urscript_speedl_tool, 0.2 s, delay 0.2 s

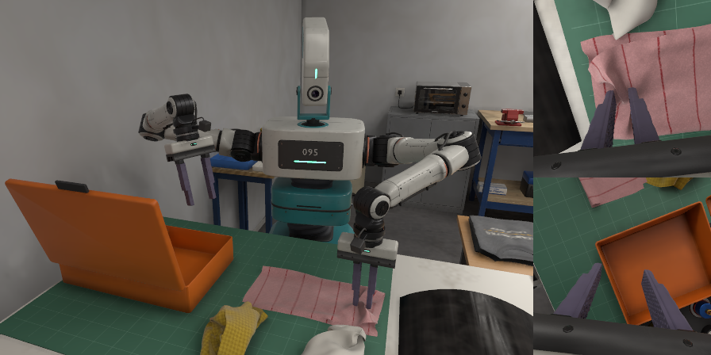R -190 425 1003, 17 97 -19, -76 1 -65, 60. L 224 605 778, 0 100 0, -93 0 37, 20. Base. Camera 629, 0 34 94, 100 1 0

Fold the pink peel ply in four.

speedl(in_tool([0.000, 0.000, 0.000, 0.00, 0.00, 0.00]), a=5) # right
rq_move(136) # right
speedl(in_tool([0.002, -0.009, -0.050, 0.00, 0.00, 0.00]), a=5) # left
rq_move(216) # left
set_base([0.000, 0.000, 0.00])
